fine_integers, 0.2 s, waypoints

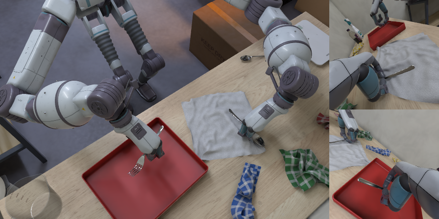R 750 -314 920, 0 0 -100, 98 21 0, 0, tips 23 46 133, 28 66 135, 9 55 83. L 878 37 857, 0 1 -100, -7 100 1, 0, tips 24 -47 133, 28 -67 135, 9 -54 82. Base. Camera 1067 -472 1790, -41 29 -87, 58 81 0
75013,-31433,92021,-19681,-24427,-38,0,2325,4639,13329,2822,6644,13504,876,5484,8263,87848,3727,85681,1091,-31394,-101,0,2426,-4706,13254,2751,-6691,13547,870,-5397,8167,0,0,0

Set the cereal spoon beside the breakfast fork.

75018,-31432,92031,-19682,-24428,-36,0,2409,5027,13139,2872,6318,13319,877,5483,8275,87849,3729,86247,1086,-31395,-96,0,2518,-5262,13003,2842,-6161,13249,869,-5499,7951,-23,3,-1
